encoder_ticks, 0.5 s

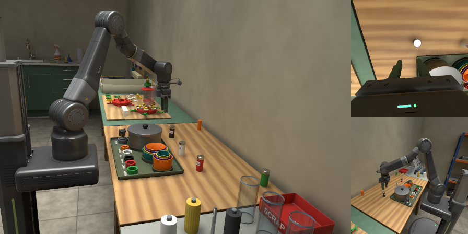R joints -34 37 80 -2 60 34, 541 240 159, 7 0 -100, 3 -100 0, 41. Torso joints 480. Base. Camera 142 -1135 533, 31 91 -28, 95 -30 6
1657,2466,2956,2020,2733,2433,41,480,0,0,2048

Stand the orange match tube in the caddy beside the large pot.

1695,2630,2679,2017,2814,2326,41,480,0,0,2048
